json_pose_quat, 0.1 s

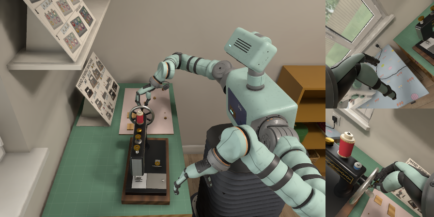R 494 -195 237, 8 20 -98, 99 -12 6, 3, tips 12 31 104, 21 47 105, 5 47 105. L 414 363 343, 0 0 -100, -100 0 0, 81, tips 13 10 103, 18 -89 104, 3 -90 105. Base. Camera 604 809 966, -16 -79 -59, -98 18 3
{"right": {"position": [0.494, -0.195, 0.237], "rotation": [0.048, -0.743, -0.660, -0.097], "gripper": 0.003, "thumb": [0.012, 0.031, 0.104], "index": [0.021, 0.047, 0.105], "middle": [0.005, 0.047, 0.105]}, "left": {"position": [0.414, 0.363, 0.343], "rotation": [0.002, 0.708, -0.707, -0.001], "gripper": 0.081, "thumb": [0.013, 0.010, 0.103], "index": [0.018, -0.089, 0.104], "middle": [0.003, -0.090, 0.105]}, "base": [0.000, 0.000, 0.000]}

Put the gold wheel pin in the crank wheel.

{"right": {"position": [0.494, -0.193, 0.234], "rotation": [0.048, -0.743, -0.661, -0.097], "gripper": 0.000, "thumb": [0.012, 0.033, 0.104], "index": [0.019, 0.047, 0.105], "middle": [0.005, 0.045, 0.104]}, "left": {"position": [0.414, 0.362, 0.343]}}
